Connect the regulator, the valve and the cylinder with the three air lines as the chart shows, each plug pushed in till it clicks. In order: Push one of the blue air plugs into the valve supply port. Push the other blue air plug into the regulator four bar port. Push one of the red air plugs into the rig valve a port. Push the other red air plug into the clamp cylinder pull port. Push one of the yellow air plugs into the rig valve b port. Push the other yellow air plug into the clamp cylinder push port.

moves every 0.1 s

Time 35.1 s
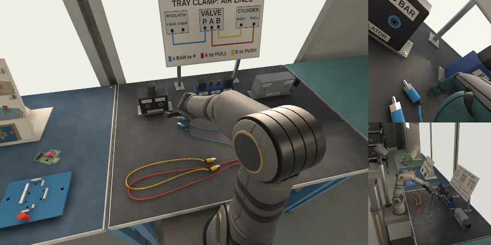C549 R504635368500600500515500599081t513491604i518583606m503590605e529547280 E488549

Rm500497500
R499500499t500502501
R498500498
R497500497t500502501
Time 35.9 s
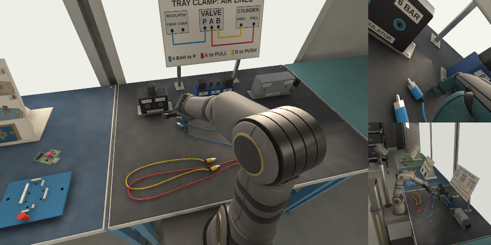C549 R503635366500600500515500599079t511494604i518582606m503587605e529547279 E488549

R494500496
R494500496t503499500
R494500496
R495500496t503499500
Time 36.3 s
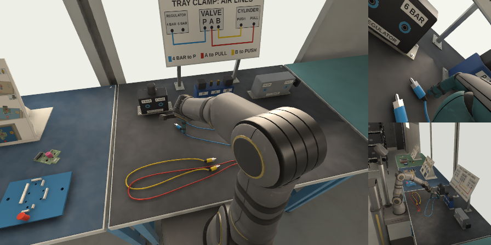C549 R501634365500600500515500599079t513493604i518582606m503587605e528547278 E488549

R495500496
R495500496t502499500
R496500497
hold
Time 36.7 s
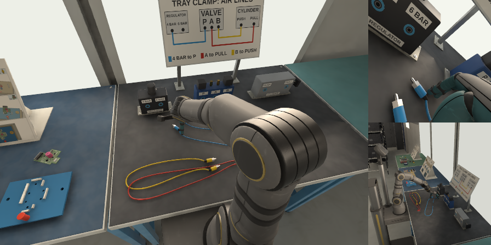C549 R499634363500600500515500599080t514492604i518583606m503587605e528547277 E488549

R499500499t500500499
hold
hold
hold
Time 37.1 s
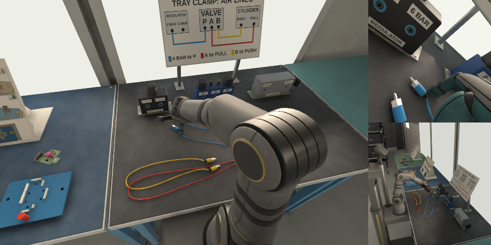C549 R499635363500600500515500599080t514492603i518583606m503587605e528547277 E488549

Rt500501500
Rt500502500
Rt500503501
R501500502t499510502i500501499m500495500
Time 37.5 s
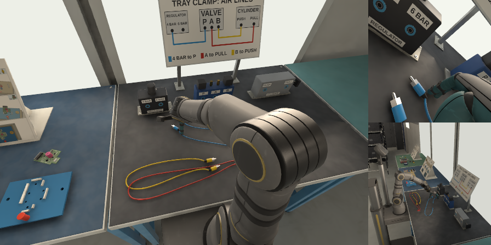C549 R499634363500600500515500599079t514494603i518583606m503587605e528547277 E488549

R502500507500504500500t499514501i500495499m500489500
R502501512500507500500t499515501i500493499m500487500
R499501515500509500500t500513500m500487500
R494501516501509500500t501512500i500492499m500488500
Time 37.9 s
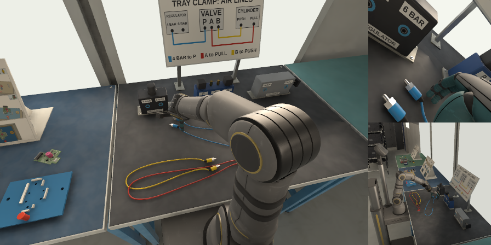C549 R499634366500600500522500598057t511504604i517575605m504571605e528547280 E488549

R490501515501509500500t501500500i500489500m500488500
R489502513501507500500i500488500m500495500
R491502509i500495500m500495500
R495501505i500495500
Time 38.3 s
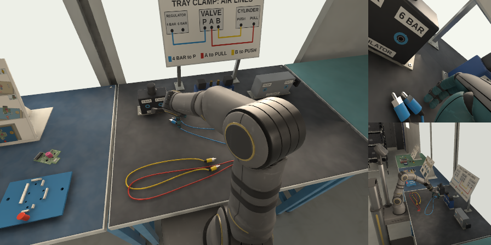C549 R496634370500600500529500596049t508502604i517564605m504562605e527549286 E488549

Rt504506501i500498500m500499500
Rt504502501i500499500
Rt504508501i500498500m500499501
Rt504513500m500499500
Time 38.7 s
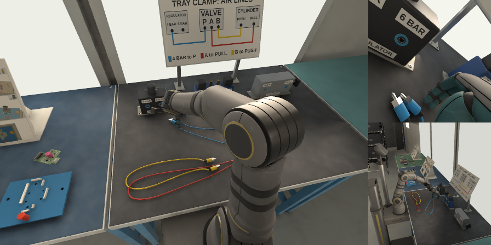C549 R496634370500600500529500596046t509503604i517561605m504561605e527549286 E488549

Rt504512500
Rt504503500m500499500
Rt503506500i500494499m500496499
Rt503504500i501500500m500499500
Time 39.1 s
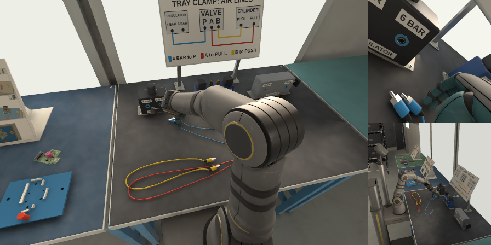C549 R496634370500600500529500596038t510507604i517557605m504559605e527549286 E488549

Rt503506500m500501500
Rt503507500i500503500
hold
Rt503507500
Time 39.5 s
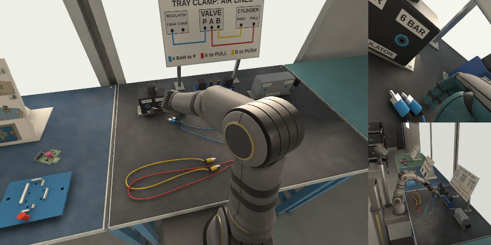C549 R496634370500600500529500596039t510509604i518560605m504560605e527549286 E488549

Rt502507500
Rt503507500i500498500m500499500
Rt502502500i500500501m500500501
Rt502508500i500498500m500498500
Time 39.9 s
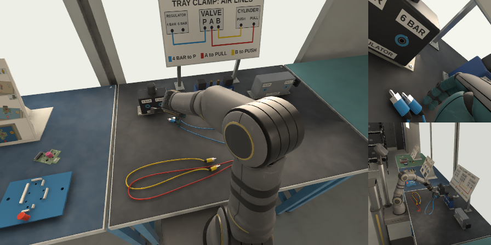C549 R496634370500600500529500596038t510510604i518560606m504560606e527549286 E488549

Rt502502500i500501500m500501500
Rt502503501i500507500m500507500
R500502501t503497500i500513500m500513500
R500502499t503490500i500517500m500516500
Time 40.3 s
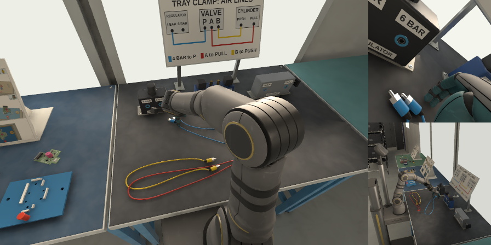C549 R496634370500600500529500596047t511509604i518568606m504569606e527549286 E488549

R500502497t504487500i500514500m500513500
R500502494t504486500i500508500
R500502491t504487499
R500502489
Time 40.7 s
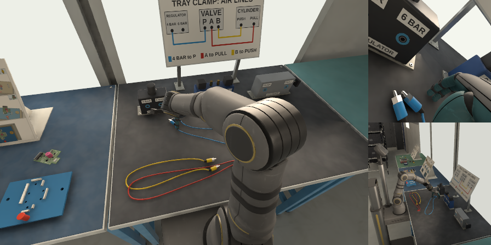C549 R496634368500600500529500596069t514498605i518579606m503579606e527549285 E488549

R500501488t501493499
R500501488t500495499
R500501488t499498499
R500500489t499500499
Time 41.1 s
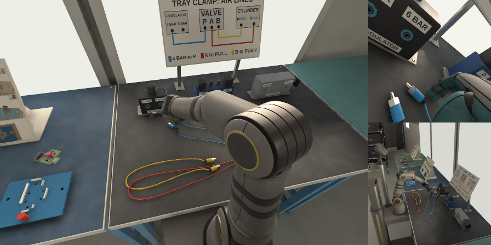C549 R496634364500600500529500596073t515494604i518579606m503579606e527548282 E488549

R500500491t498501500
R500498494t498502500
R501491496t498503500
R501483500t498503500
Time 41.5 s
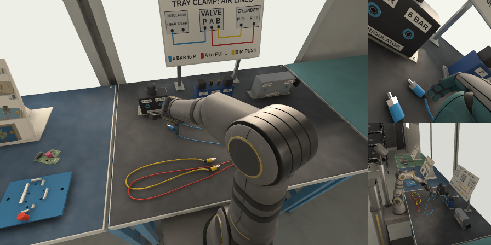C549 R496633362500600500529500596070t513497604i518579606m503579606e527547279 E488549

R500476507
R498474514t500502501
R497478520
R497484521
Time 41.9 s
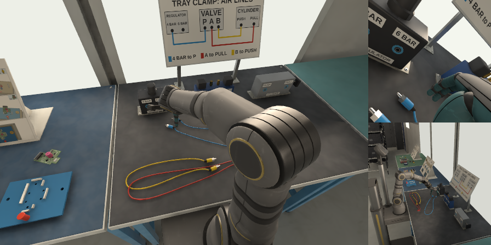C549 R495626366500600500529500596068t513499605i518579606m503579606e527547278 E488549

R498491516
hold
hold
hold
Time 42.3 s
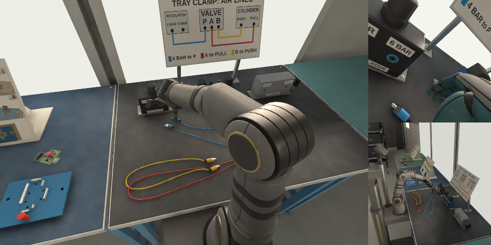C549 R494624369500600500529500596068t513499605i518579606m503579606e527547281 E488549

hold
hold
hold
Rt500499500i500501500
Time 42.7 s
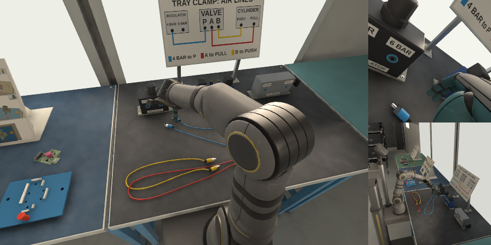C549 R494624369500600501529499596068t513499605i518579606m503579606e527547281 E488549

R500502501t500504500i500495500m500494500
R499505501500499500500t500510500i500489500m500489500
R498507502t500510500m500488500
R498507501500498500500t500509500i500490500m500488500
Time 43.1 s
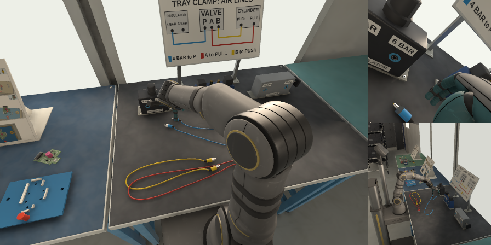C549 R494626369500600500528499596048t513508605i518569606m504568606e527548282 E488549

R498507501500498500500t500509500i500490500m500494500
R498507501500498500500t500509500i500495500m500494500
R498508501500498500500t500499499m500498499
R498508502500498500500t500504499i500494499m500496499
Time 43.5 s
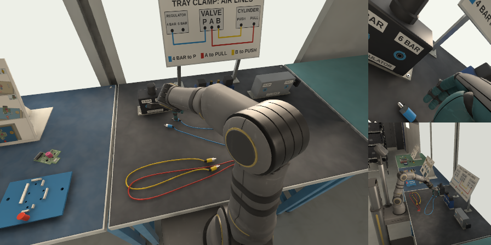C549 R493628370500600500526499597035t513514605i518563606m504561605e527548283 E488549

R498511501t500502500i500498500m500499500
R499513501t500503500i500497500m500499500
R499516500500499501500t500509499i500495499m500497500
R500516500t500501500i500501500m500501500
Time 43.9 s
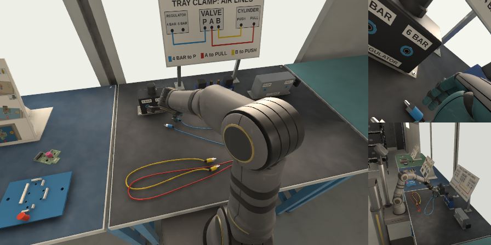C549 R493632370500600501525499597025t513520604i518557605m504559605e527549285 E488549

R501512500i500502500m500501500
R501507501
Rt500499500
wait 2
R501500500t500505500i500495500m500495500
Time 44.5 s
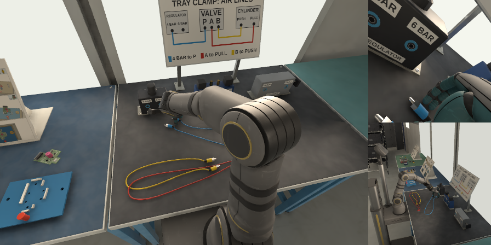C549 R493635370500600501525500597029t513518604i518560605m504560605e526549286 E488549

R502500500
Rt500505500i500495500m500495500
Rt500504500i500495500m500495500
Rt500504500i500495500m500495500
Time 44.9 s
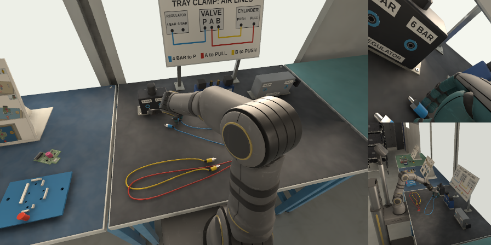C549 R493635370500600501524500597019t513523604i518554605m504554605e526549286 E488549

Rt500504500i500495500m500495500
Rt500505500i500494500m500495500
Rt499505500i500494500m500495500
Rt499500500i500498500m500495500
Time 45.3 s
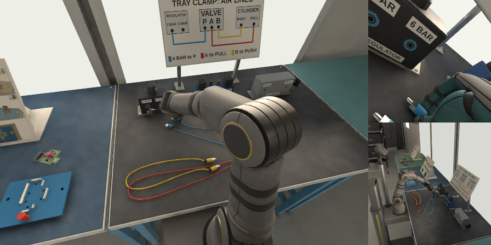C549 R493635370500600501525500597010t513527605i518549606m504548605e526549286 E488549

Ri500499499m500495500
Rt500506498i500495498m500499499
Rt501513496i499491497m500499498
Rt502519494i499488496m500497498
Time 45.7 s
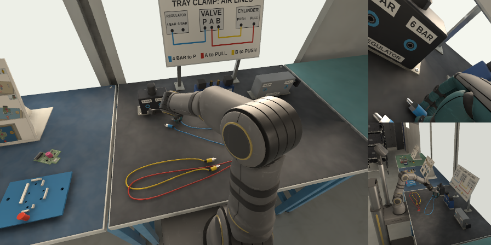C549 R493635370500600501525500597008t512527605i518547606m504546605e526549286 E488549

R500499501t502519494i499488496m500495498
R501490501
R502480500i499487495
R512471498
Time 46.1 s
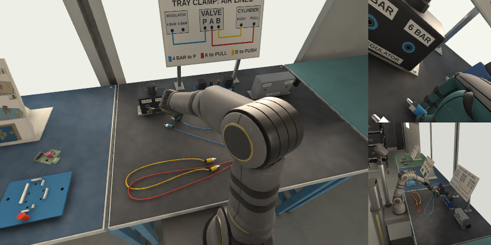C549 R493632370500600501524500597007t512528605i518548606m503547605e527549285 E488549

R525468495
R541471492499501499500
R552476491499503499500
R556484495498511499500
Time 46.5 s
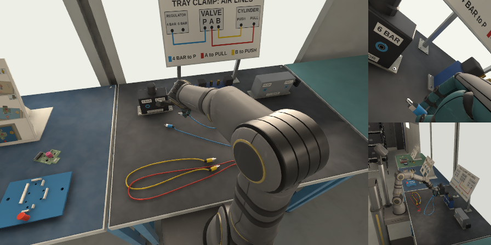C549 R503623368500600500525500597007t512528605i518548606m503546605e528546275 E488549

R552490502499518500500
R543497510499525500500
R533502515499529499500
R527505518499531499500
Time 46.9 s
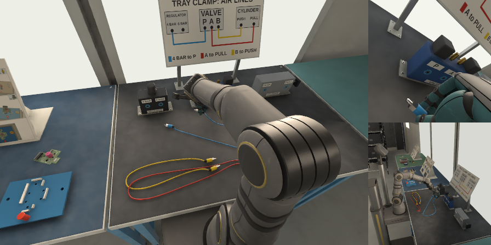C549 R518621369500600499547501588007t512528605i518548606m503546605e529546275 E488549

R523506519500531499500
R520506518500530499500
R518505516500526499500
R514504513500520499500
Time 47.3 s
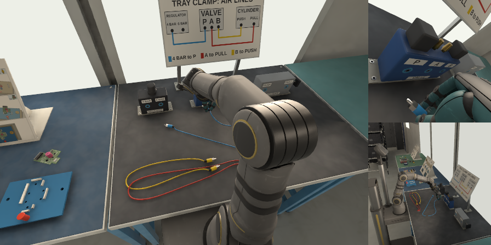C549 R525623375500600498573501568007t512528605i518548606m503546605e530549286 E488549

R510503509500514499500
hold
hold
R501500501
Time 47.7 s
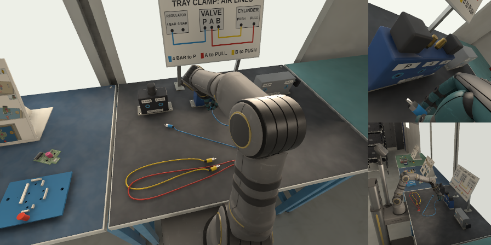C549 R527624377501600498581501559007t512528605i518548606m503546605e530550290 E488549

hold
hold
R499500502500504500500e503503506
R497499504500509500500
R495499506500515500500
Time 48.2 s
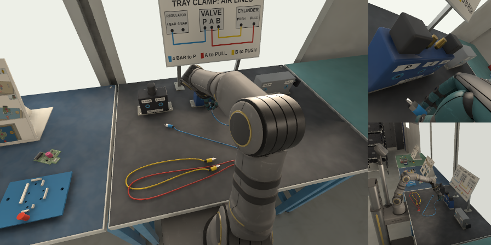C549 R527624377501600498583501556007t512528605i518548606m503546605e531551291 E488549

R493499508499520499500
R492500509499523499500
R492500510499525499500
R491500510499525499500
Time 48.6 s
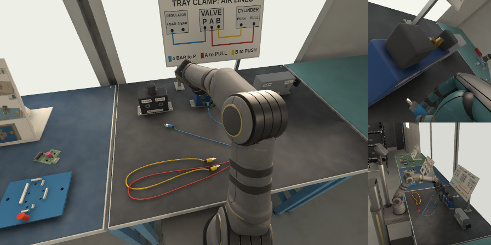C549 R526623384501600497593500536007t512528605i518548606m503547605e531555303 E488549

R492499510499523499500
R493500510499517499500
R495500511499511499500
R497500511
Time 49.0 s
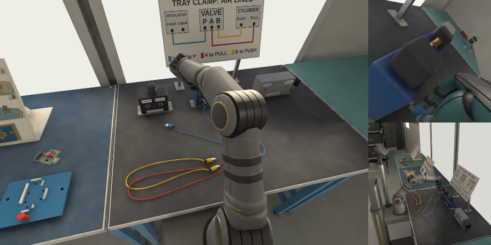C549 R524623387501600496599500515007t512528605i518548606m503547605e528561311 E488549

R498500511
hold
R499500505501500500500
hold
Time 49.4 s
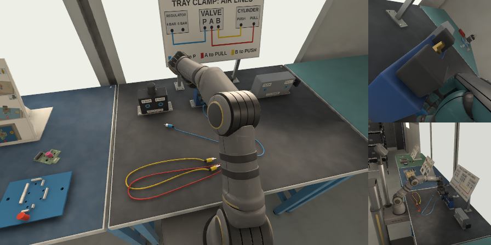C549 R523623389501600495599499513007t511528604i518548606m503547606e527564314 E488549

hold
hold
R499499503500501500500
R498499504500503500500
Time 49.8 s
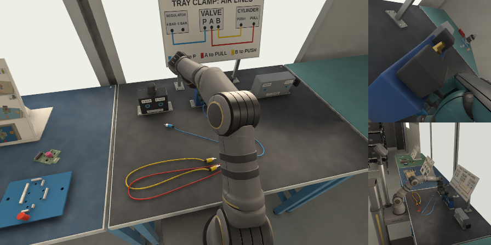C549 R523623390502600496599499513007t511528604i518548606m503547606e527564314 E488549

R498500505
R498500506
R498500507
R497500509
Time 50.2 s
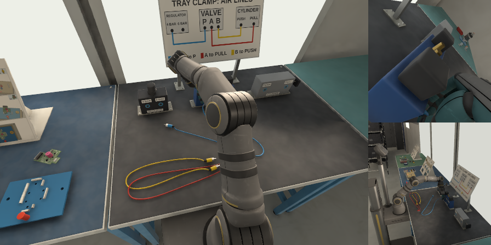C548 R523623390502600495600499510007t510528604i517548606m503547606e526565316 E488549

R497500510
R497500511501499501500
R496501509
hold
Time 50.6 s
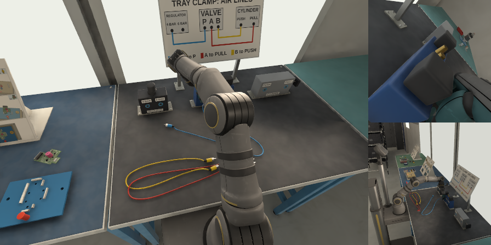C548 R523623392502600495600499510007t508529604i518548606m503548606e525567317 E488549

R497500504i499486494m501492496
R498500503
R498499502
hold
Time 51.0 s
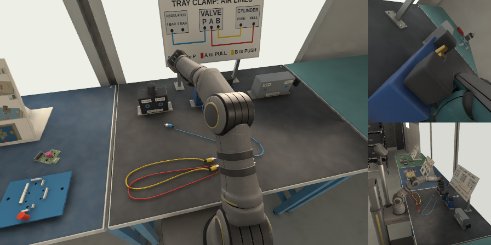C548 R522624394501600495599499510007t509529604i517548606m503548606e525567319 E488549

hold
hold
R498500502t504513496i500489496m501495497
R498500501t501504499i500496499m500498499
Rt500499500i500501500m500501500
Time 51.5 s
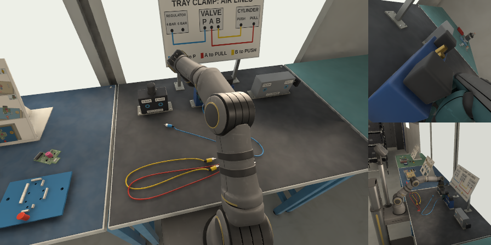C548 R522624394501600496599499510008t509529604i517549606m503549606e525567319 E488549

R499500500t500498500m500501500
Rt500498500i500501500m500501500
R500498499t500497500i500501499m500501499
R501489495t501495500i499506499m500506499
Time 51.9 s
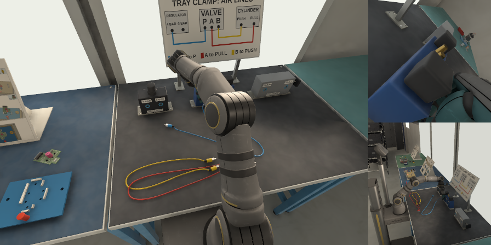C549 R522623391501600496599499510012t509527604i517552607m502551606e526566316 E488549

R502480489500499500500t502490500i500512498m500512498
R505477475500495500500t503493500i500509499m501510499
R506481462501489501500i501504500m501504500
R499489455501479501500t502499500
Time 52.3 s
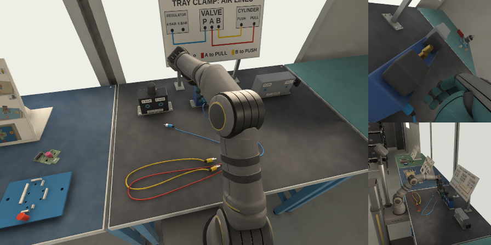C549 R523617385501600496599500515030t511519604i517562605m503562605e528559308 E488549

R487497455501472501500i501499500
R469503463501465501500
R455507472500461501500
R446509478500458501500
